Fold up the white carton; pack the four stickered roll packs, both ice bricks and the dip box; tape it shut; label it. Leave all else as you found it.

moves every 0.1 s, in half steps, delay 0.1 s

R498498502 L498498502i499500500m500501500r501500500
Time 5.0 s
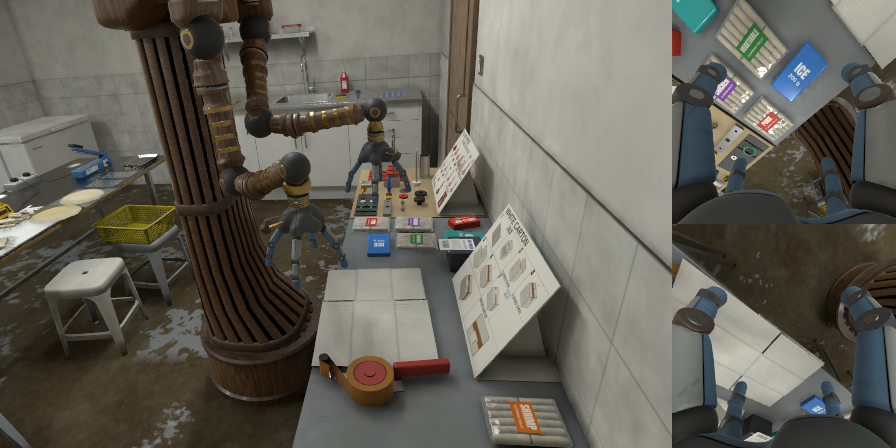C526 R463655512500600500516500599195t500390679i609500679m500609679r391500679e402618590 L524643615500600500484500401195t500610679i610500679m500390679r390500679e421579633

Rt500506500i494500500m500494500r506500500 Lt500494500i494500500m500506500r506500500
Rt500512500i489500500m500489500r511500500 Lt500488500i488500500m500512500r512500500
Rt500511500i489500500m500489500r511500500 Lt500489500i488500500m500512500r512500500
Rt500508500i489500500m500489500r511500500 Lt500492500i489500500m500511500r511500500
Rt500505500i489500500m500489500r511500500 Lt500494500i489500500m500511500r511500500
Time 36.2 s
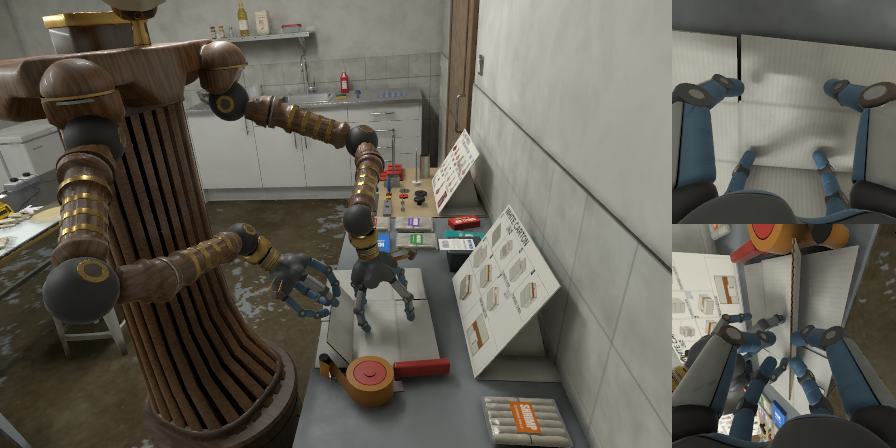C526 R478670482572570495456551574038t500470679i528498678m498528679r471500678e384593396 L517685494522598500571484431149t500584679i584500679m500415679r415500679e509593595

R461540505501500508500i499501499m499499499
R459538505501500508500t500501500i499501500m500499500
R457528502501498496500i501502501m502500500r501500500
R457514502499494480500i502502501m503501501
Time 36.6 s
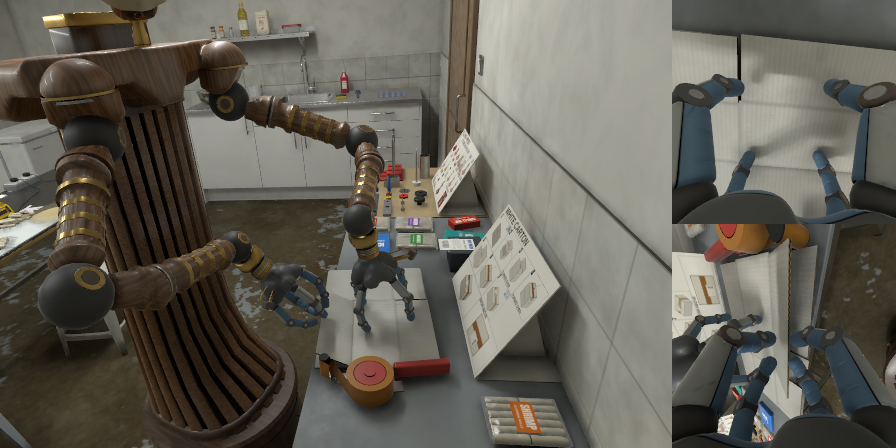C526 R470678483568573495453548574036t500471679i527498678m497527678r471500678e381595396 L517685494522598500571485431150t500584679i584500679m499415678r415500679e509593595

R467508502497490473500e426532496 L496504503500500498500
R484508502499490476500 Lm499496500r498498500
R496508501500494486500 L498504502
Rm500501500
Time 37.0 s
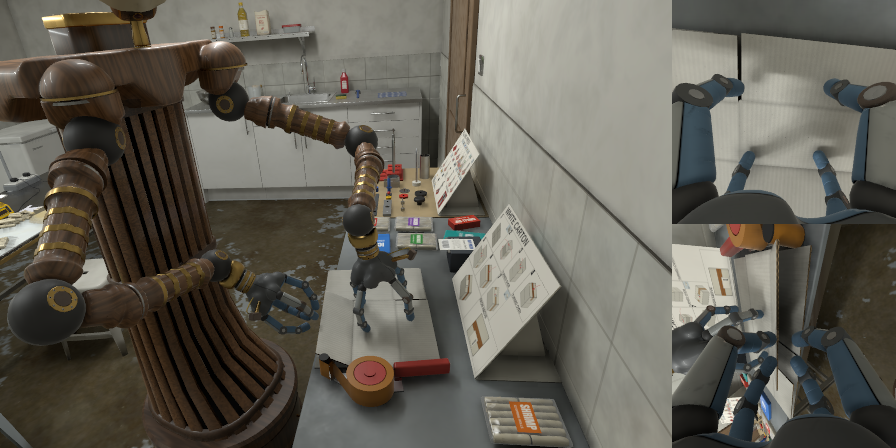C526 R464680483580560499458556571037t500471679i528500678m500528679r472500678e367602395 L517685494521598501571485431151t500584679i584500679m499414678r415500679e509593595

hold
Lm500498501
hold
Lm500499501
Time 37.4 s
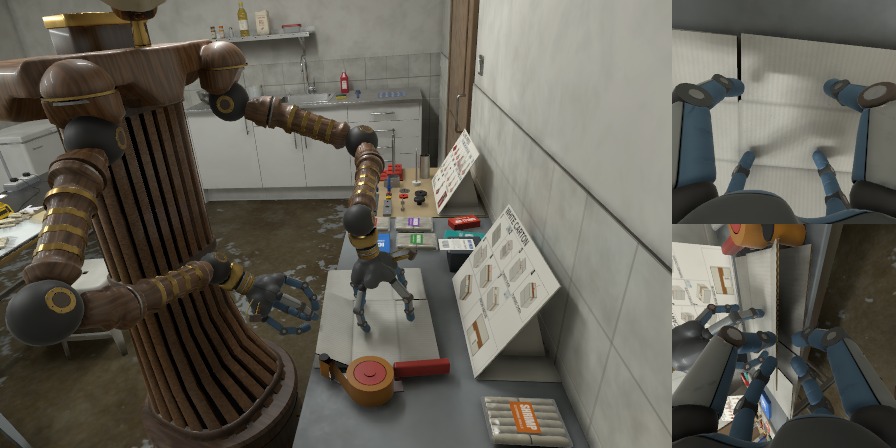C526 R465681483580560500458557571037t500471679i528500678m500529679r472500678e366603395 L517685494521598501571485432151t500584679i584500679m499414679r415499679e509593595

R498500502 Lr499499500
hold
Lm500499500
hold
Lr499500500
Lm500499500
R500498500 Lm499500500
R506496499499500504500 Lm499500500
R510492499501500508500 Lm500501500
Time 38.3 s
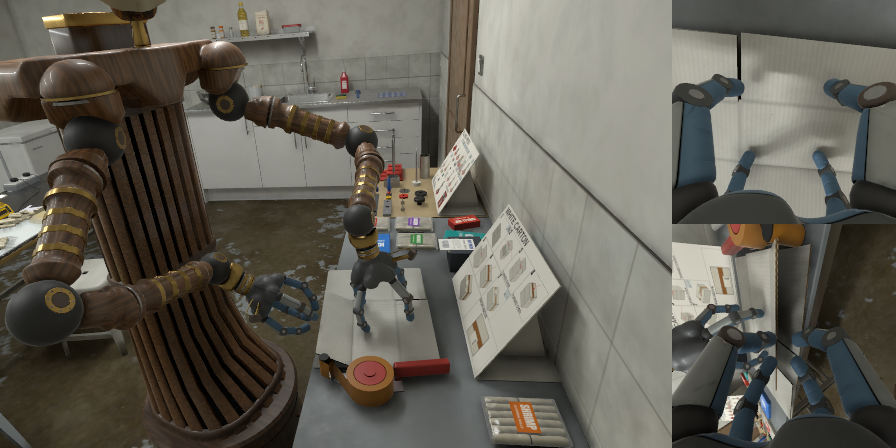C526 R464681483580560500458557571037t500471679i528500678m500529679r472500678e365602395 L517685494521598501571485431150t500584679i584500679m500414679r415500679e509593595

R512490500501500508500
R514494500499498508500
R524504499
R533514498t500503500i497500500m500497500r503500500
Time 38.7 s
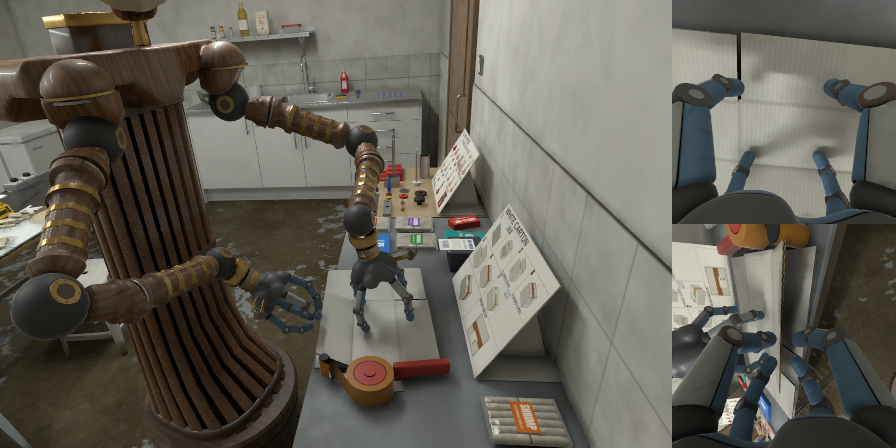C526 R467680482577564500454554571037t500471679i528500678m500529679r472500678e371598394 L517686494521598501571485431150t500584679i584500679m500414679r415500679e509593595

R536516499t500504498i494500498m500494497r506500498
R536514499t500501500i500500501m500499500r500500501 Lr499500500
R536514499t500502499i497500499m500496499r503500499
R538512499t500509496i487500493m500487494r513500493 Lm500502501
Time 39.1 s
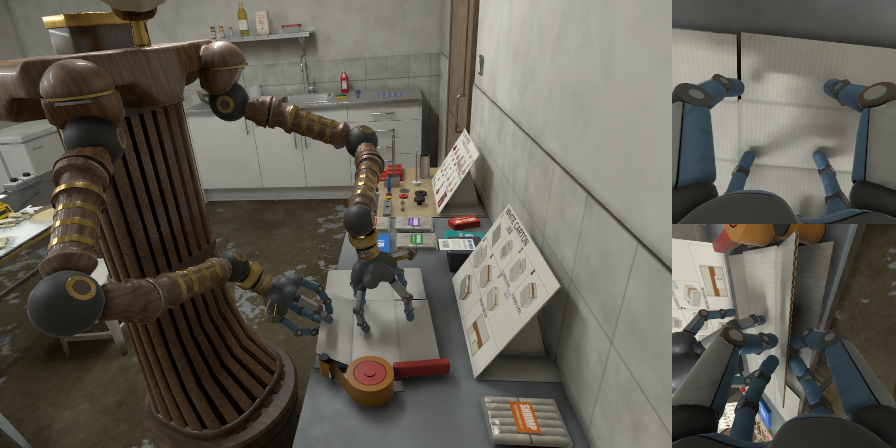C526 R475683481576565500454554570031t500475678i525500678m500525677r475500678e377599396 L517686494521598501571485431150t500584679i584500679m500414679r415500679e509593595

R536512499t500499500i500499500m500501500r500500501
R532510500t500503499i494500498m500495498r506500498
R518504500t500506497i489499495m500490495r510500495
Rt500514493i479499488m500480489r520500488 Lm500502500r500499500
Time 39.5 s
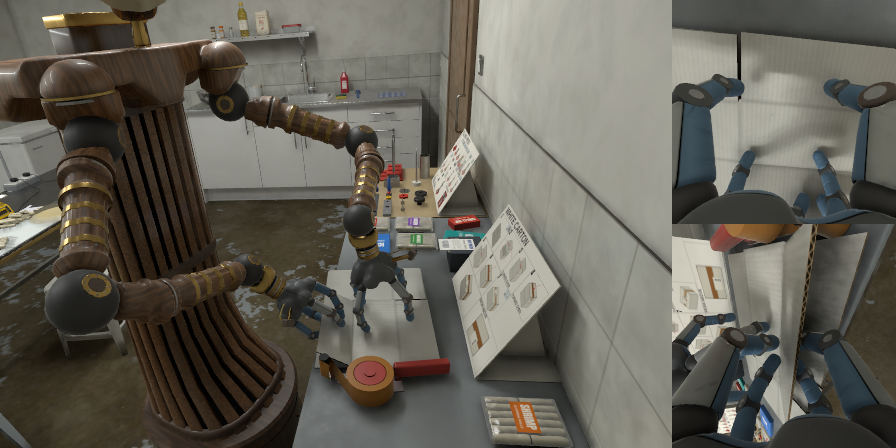C526 R484686481576565501454554570024t500477677i521501676m500521676r479500677e382600398 L517685494521598501571485431150t500584679i584500679m500415679r415500679e509593595

Rt500519488i471499480m500472481r526500481
Rt500516489i473499479m499474480r525501481
Ri474499480r525502481
hold
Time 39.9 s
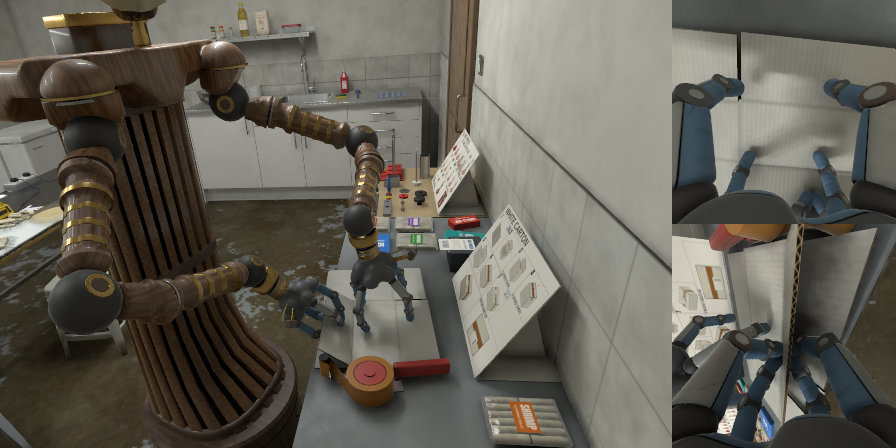C526 R484687481576565501454554570004t500488671i512501672m501511672r488498672e382600398 L517686494521598501571485431150t500584679i584500679m500415679r415500679e509593595

Lm501502501
Rm499477482 L502500502
L502488502
L506474503t500497500i497500500m501505500r505500500
L510462501t500495500i495500500m500504500
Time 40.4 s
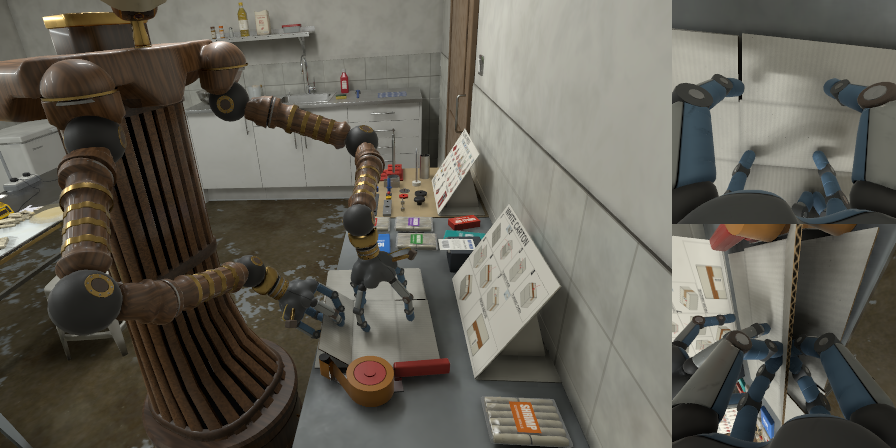C526 R484686481576564501454554571003t500488671i512501672m501511671r489498671e382600398 L517685494521598501571485431149t500584679i584500679m500416679r415499679e509593595

L515462510498500500500m500504500r505501500
Rr525503481 L515470542496498501500i495500500m500504500r506500500e508484549
Ri475499481 L513478572492494501500t500499500i495500500m500504500r506500500e505490583
R497498504499500496500 L507484584488492502500t500498500i495500500m500504500r505500500
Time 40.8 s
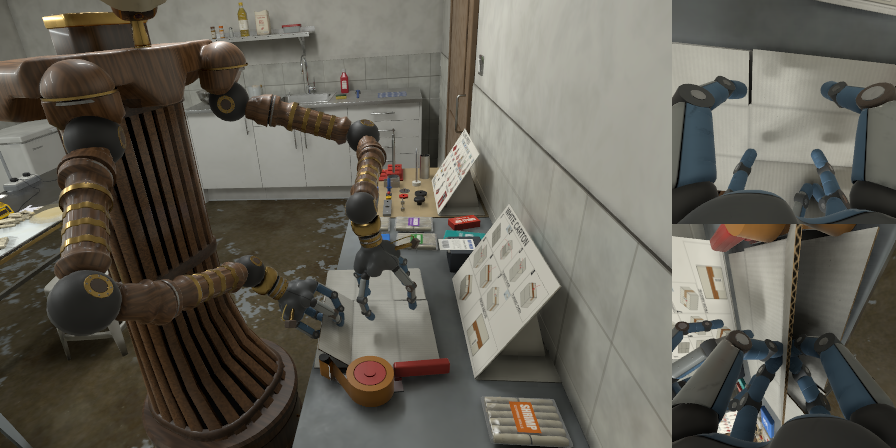C526 R484686481576564501454554571003t500488671i512501672m501511672r489498671e382600398 L520677498522598499572484432139t500580679i579500679m500421679r421500679e511589601

R497498504499500494500 L499490585486492502500t500497500i495500500m500505500r505500500
L491496584483490504500t500497500i495500500r505500500
L483502583483488504500t500496500i495500500m500505500r505500500
R498500502500500500500 L479508582481488504500i495500500m500505500r505500500
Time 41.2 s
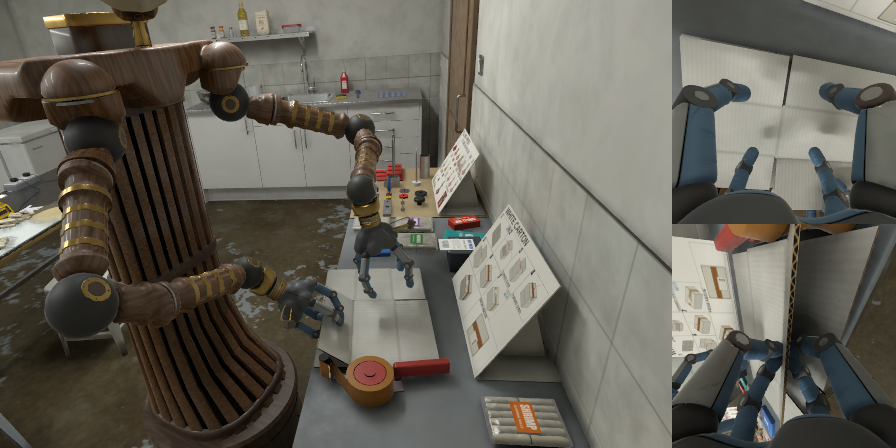C526 R484686481578562500456555570003t500488671i512501672m501511671r489498671e380602398 L520675516521597490576477439132t500577679i573500679m500426679r427500679e508590626

L477508580479490505500t500495500i495500500m500505500r505500500
L477506582481490506500t500496500i495500500m500505500r505500500
L477506582481488504500t500496500i495500500m500505500r505500500
L477506580479488503500t500495500i495500500m500505500r505500500
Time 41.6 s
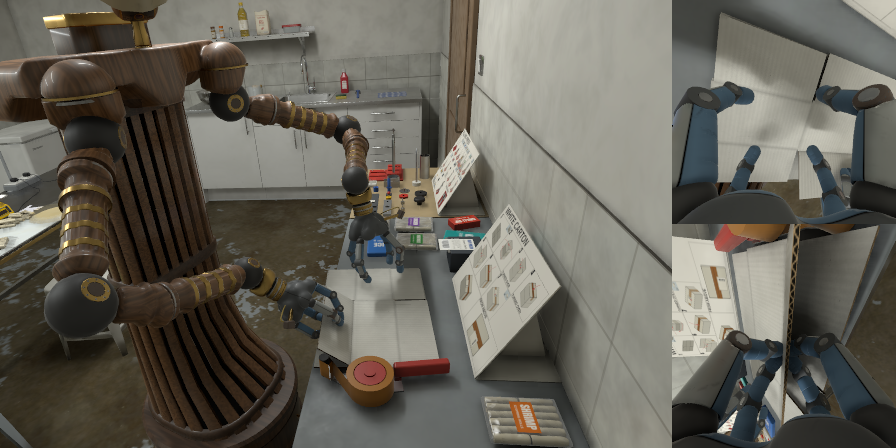C526 R484686481578562501456555571003t500488671i512501672m501511671r489498671e380602398 L515677533520595477582471450121t500572679i567500679m500431679r433500679e496596653

L477506580479488505500t500495500i495500500m500505500r505500500
L477508582481490506500t500495500i495500500m500505500r505500500
R500498500 L477508582481490506500t500495500i495500500m499505500r505500500
L475506579479488503500t500495500i495500500m500505500r505500500
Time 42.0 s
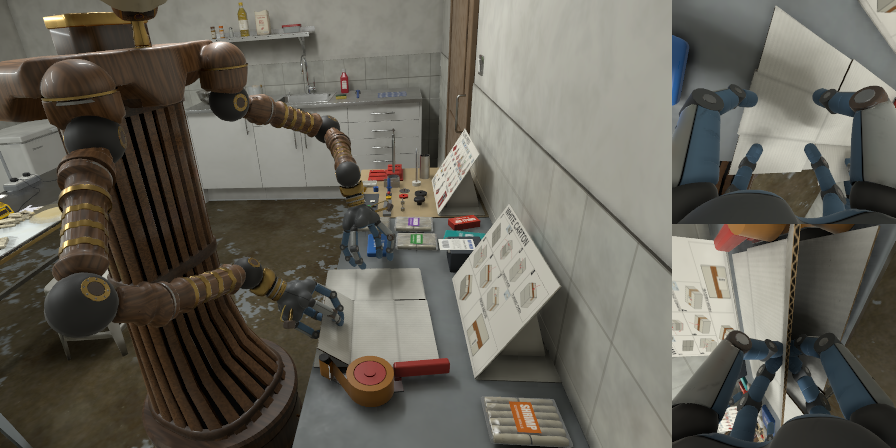C526 R484686481578562501456555571003t500488671i512501672m501511671r489498671e380602398 L511678551520591464587466463109t500566679i562500679m500437679r439500679e475599678

L479504568481490504500t500495500i495500500m500506500r505500500
L487502537t500495500i495500500m500506500r505500500
Rm498477482r525504480 L497500510t500494500i495500500m500506500r505500500
Lt500494500i495500500m500506500r505500500
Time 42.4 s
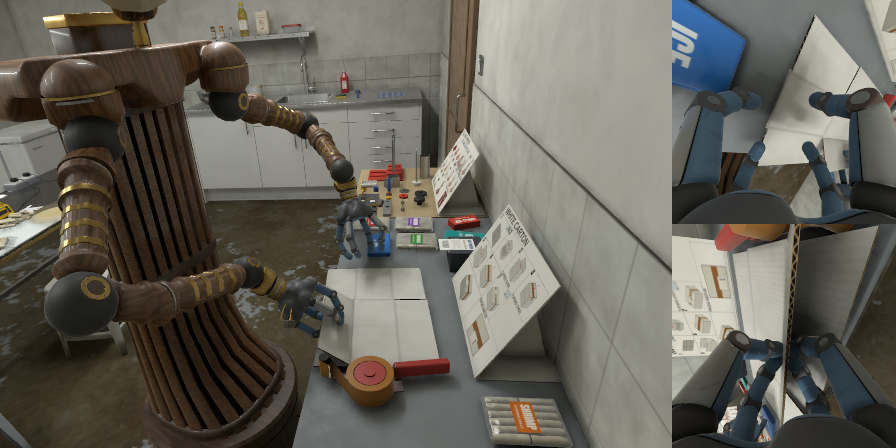C526 R484686481578562500456555570003t500488671i512501672m501511671r489498671e380602398 L506679565521586454589464473096t500560679i556500679m500444679r445500679e456598693

Lt500494500i495500500m500506500r505500500
L498498502500498500500t500494500i495500500m500506500r505500500
Lt500494500i495500500m500506500r505500500
R494498499 Lt500494500i495500500m500506500r505500500
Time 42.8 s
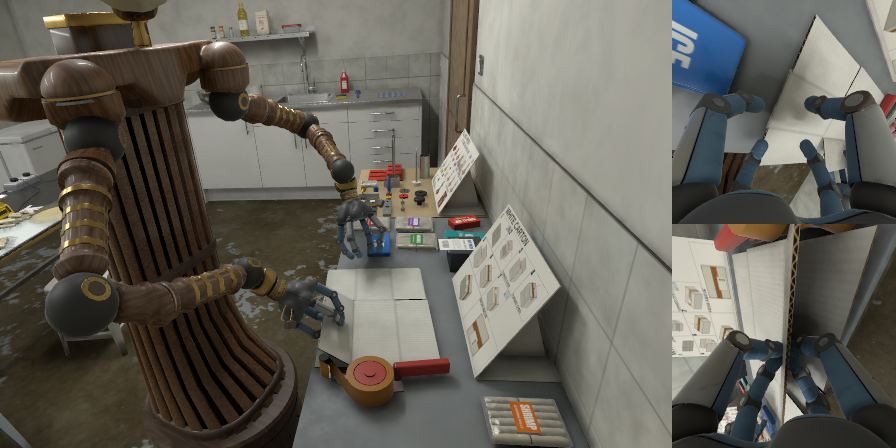C526 R484686481578562501456555571003t500488671i512501672m501511671r489498671e380602398 L507679565520586454590465473081t500552679i550500679m500451679r451500679e456598693

Lt500494500i495500500m500506500r505500500
Lt500494500i495500500m500506500r505500500
Lt500494500i495500500m500506500r505500500
Lt500494500i495500500m500506500r505500500
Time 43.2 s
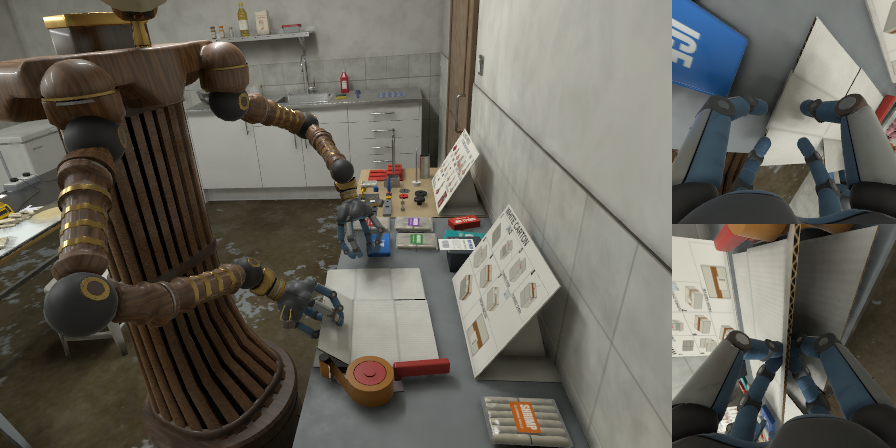C526 R484686481578562501456555571003t500488671i512501672m501511671r489498671e380602398 L507679565520586454590465473066t500544679i544500679m500458679r457500679e456598693

Lt500494500i495500500m500506500r505500500
Lt500494500i495500500m500506500r505500500
Lt500494500i495500500m500506500r505500500
Lt500494500i494500500m500506500r505500500
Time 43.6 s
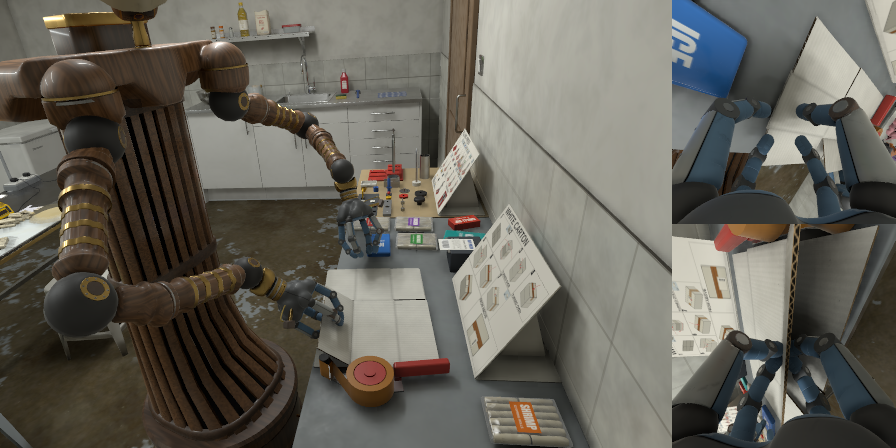C526 R484686481578562501456555571003t500488671i512501672m501511671r489498671e380602398 L507679565520586454590465473052t500536679i538500679m500465679r463500679e456598693

Lt500494500i494500500m500506500r505500500
Lt500494500i494500500m500506499r505500500
Rt500512491m497477483r526505480 Lt500494500i494500500m500506499r505500500
Lt500494500i494500500m500506500r505500500
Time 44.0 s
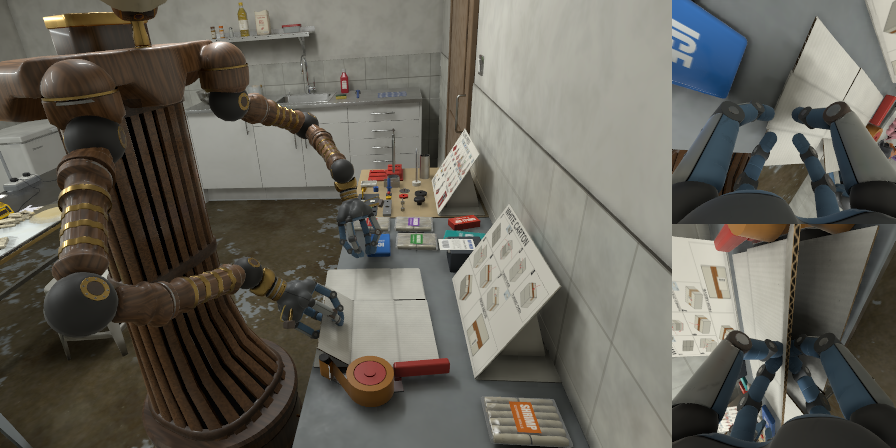C526 R484686481578562501456555571003t500488671i512501672m501511671r489498671e380602398 L507679565520586454590465473037t500528679i531500679m500472679r468500679e456598693

Lt500494500i494500500m500505500r505500500
Lt500494500i494500500m500505500r505500500
Lt500494500i494500500m500506500r505500500
Lt500494500i494500500m500505500r505500500
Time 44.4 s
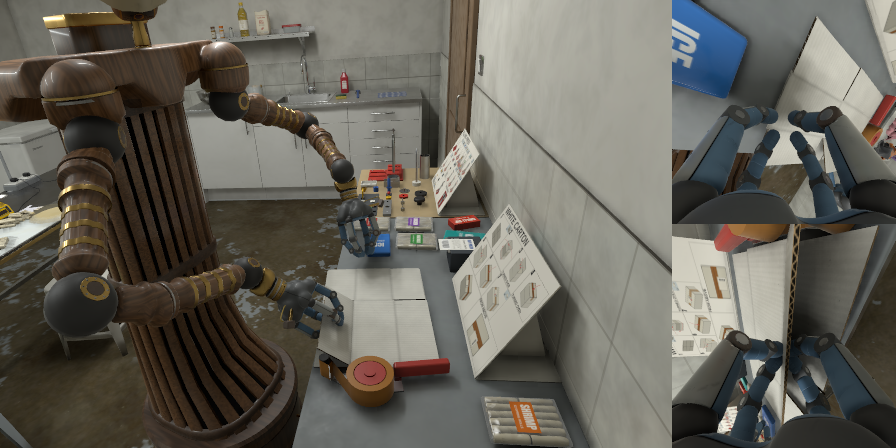C526 R484686481578562501456555571003t500488671i512501672m501511671r489498671e380602398 L507679565520586454590465473023t500521679i524500679m500478679r474500679e456598693

Ri475498481 Lt500494500i494500500m500506500r505500500
Rr526506479 Lt500494499i493500499m500506499r506500499
Lt500494499i493500499m500506499r506500499
Lt500494500i494500500m500506500r505500500
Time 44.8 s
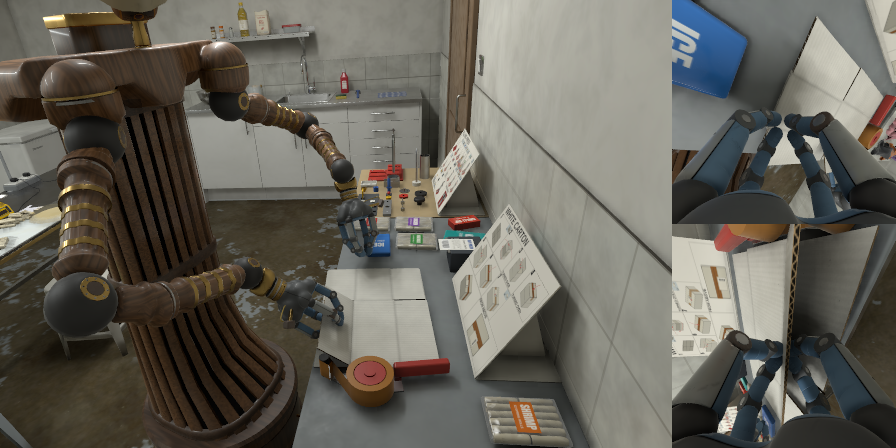C526 R484686481578562501456555571003t500488671i512501672m501511671r489498671e380602398 L507679565520586454590465473009t500513679i517500680m500485679r480500679e456598693

Lt500495500i494500500m500505500r504500500
Li493500499m500506500r505500500
L498508500t500497499i492500498r505500500
L498526500r506500500e495520491
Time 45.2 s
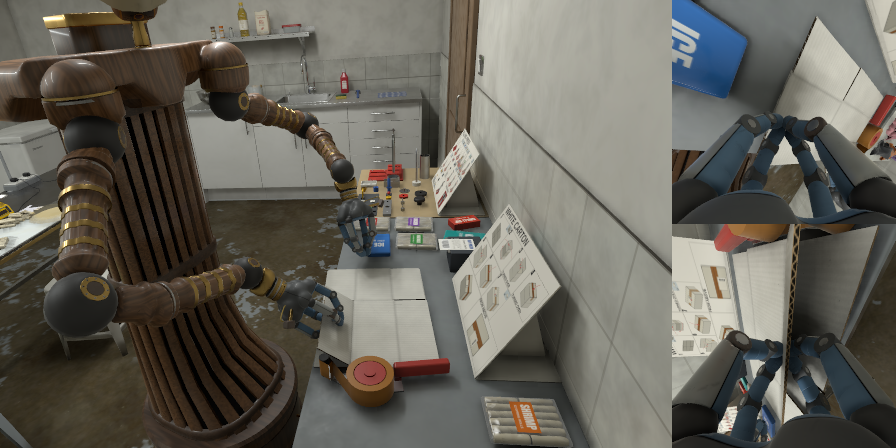C526 R484686481578562501456555571003t500488671i512501672m501511671r489498671e380602398 L507679565520586454590465473000t500509680i513500681m500489680r485500679e456598693

L498538500r507500499e493524491
L498538500r509500498e495522491
Rt499512492 L498532500t500493496i490500494m500509495r508500495e497518492
L498524498t500494497i490500495r507500495e499514494
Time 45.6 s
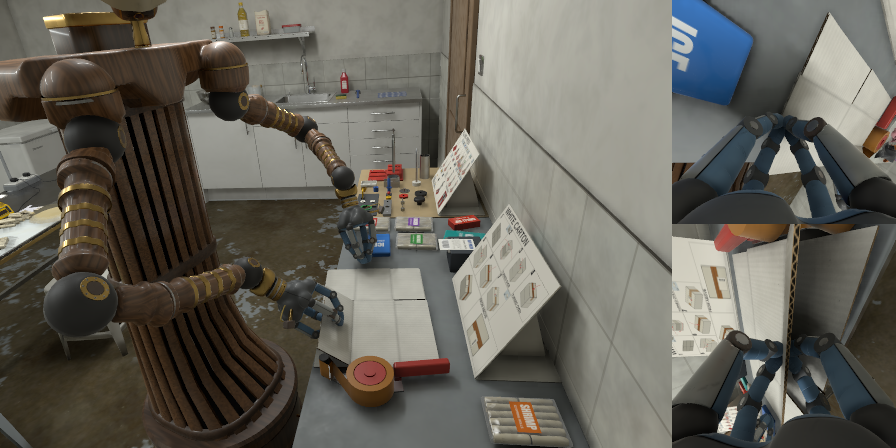C526 R484686481578562501456555571003t500488671i512501672m501511671r489498671e379602398 L507687565520586454590465473000t500509681i513500682m500490681r487500682e455602691

R496492499499500494500 L498514500t500494497i490500495r507500495e501510494
R494482501500500484500 Lt500494497
R493472505501500478500 L496498497
R493464507499500476500 L497498496
